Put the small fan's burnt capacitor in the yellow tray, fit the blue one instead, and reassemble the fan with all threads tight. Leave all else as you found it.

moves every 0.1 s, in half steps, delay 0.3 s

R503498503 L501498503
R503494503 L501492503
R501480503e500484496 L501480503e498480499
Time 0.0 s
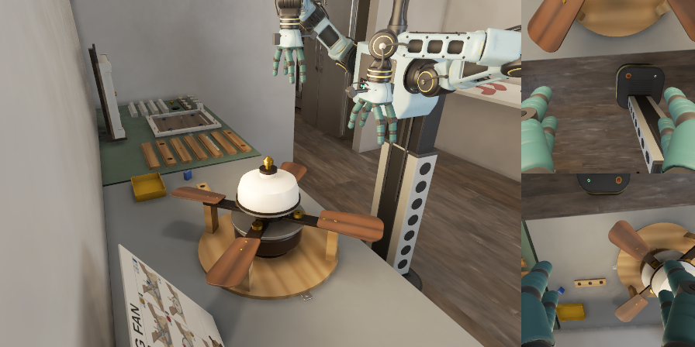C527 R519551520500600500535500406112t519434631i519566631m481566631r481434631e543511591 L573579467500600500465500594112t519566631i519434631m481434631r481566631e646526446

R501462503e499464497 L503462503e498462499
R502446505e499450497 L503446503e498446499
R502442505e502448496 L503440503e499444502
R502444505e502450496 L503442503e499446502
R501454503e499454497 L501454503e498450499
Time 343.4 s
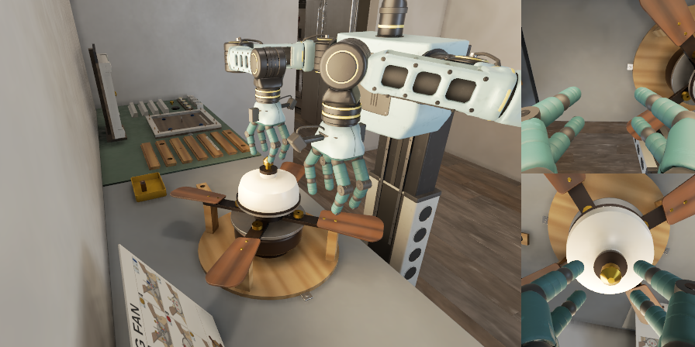C527 R501584449500600499566500425050t519468631i519534631m481533631r481467631e482537523 L530576377500600500457500590054t518535631i519464631m481465631r481535631e602532356

R443492628503418499500
R443494628502418501500
R444494626502420501500
R445494624504420502500
R447494621504424502500
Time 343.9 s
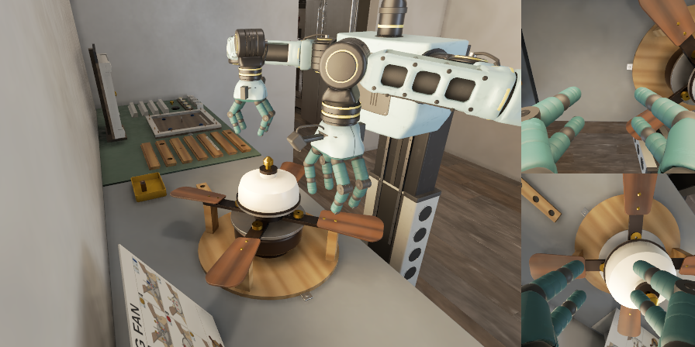C527 R490578474500600499596499471050t519468631i519533631m481533631r481467631e484537550 L530576377500600500457500590054t518535631i519464631m481465631r481535631e602532356

R456494601504436502500
R468496575502452501500
R482498544502472501500
hold
R500498504502496501500
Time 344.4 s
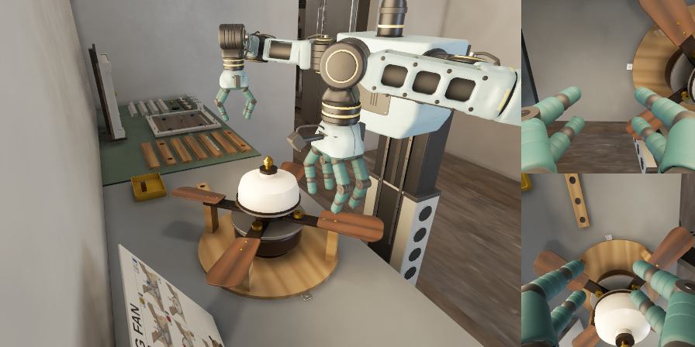C527 R477576501500600499595500530050t519468631i519533631m481533631r481467631e496538574 L530576377500600500457500590054t518535631i519464631m481465631r481535631e602532356

hold
hold
hold
hold
hold
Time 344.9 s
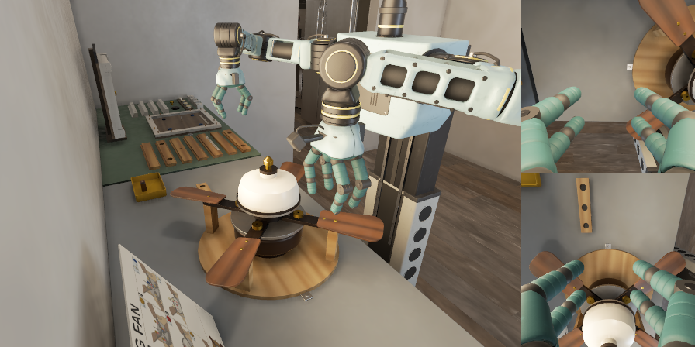C527 R475576506500600500591500542050t519468631i519533631m481533631r481467631e499538577 L530576377500600500457500590054t518535631i519464631m481465631r481535631e602532356

R503502499
hold
hold
hold
hold
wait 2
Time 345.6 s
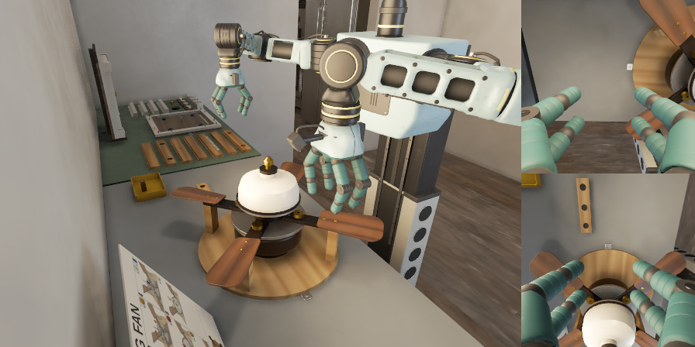C527 R475576506500600500591500542050t519468631i519533631m481533631r481467631e499538577 L530576377500600500457500590054t518535631i519464631m481465631r481535631e602532356

hold
hold
hold
hold
hold
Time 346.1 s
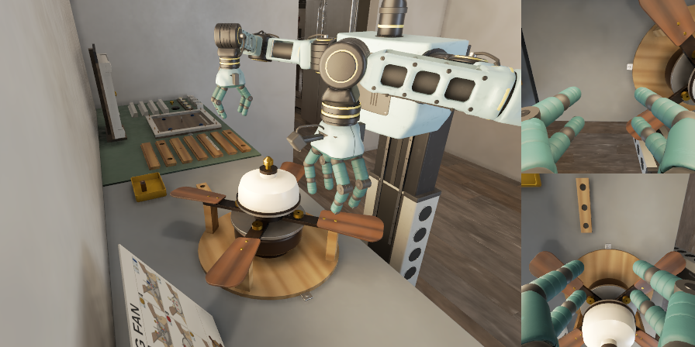C527 R475576506500600500591500542050t519468631i519533631m481533631r481467631e499538577 L530576377500600500457500590054t518535631i519464631m481465631r481535631e602532356

hold
hold
hold
hold
hold
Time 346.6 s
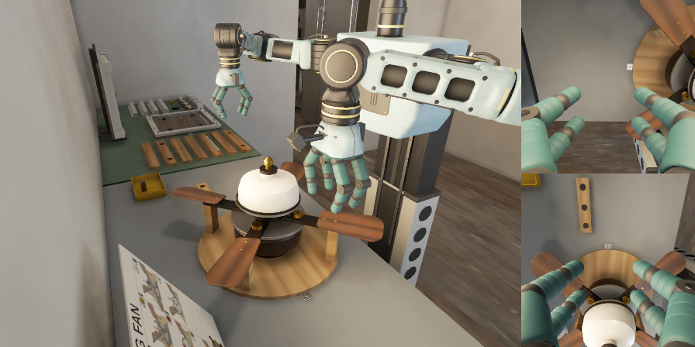C527 R475576506500600500591500542050t519468631i519533631m481533631r481467631e499538577 L530576377500600500457500590054t518535631i519464631m481465631r481535631e602532356

done
